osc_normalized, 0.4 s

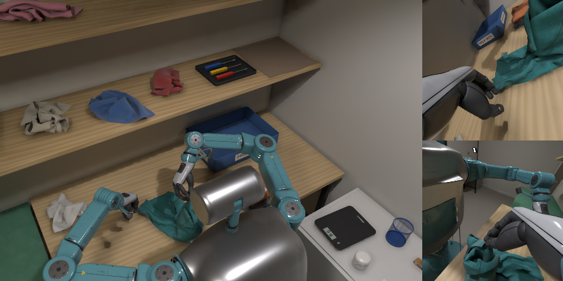R 391 -8 198, -47 -7 -88, -15 99 0, 0, tips 12 42 124, 21 47 124, 3 50 126. L 508 191 103, 0 0 -100, -62 78 0, 25, tips 15 -27 124, 21 -67 125, 4 -67 126. Base. Camera -443 471 1311, 63 -43 -65, -53 -85 4

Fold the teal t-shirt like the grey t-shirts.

[0.038, 0.007, -0.020, 0.000, 0.000, 0.000, 1.00, 0.000, 0.000, 0.000, 0.000, 0.000, 0.000, 0.000, 0.000, 0.000, 0.000, 0.000, 0.000, 0.000, 0.000, 0.000, 0.49, 0.000, 0.000, 0.000, 0.000, 0.000, 0.000, 0.000, 0.000, 0.000, 0.000, 0.000, 0.000]
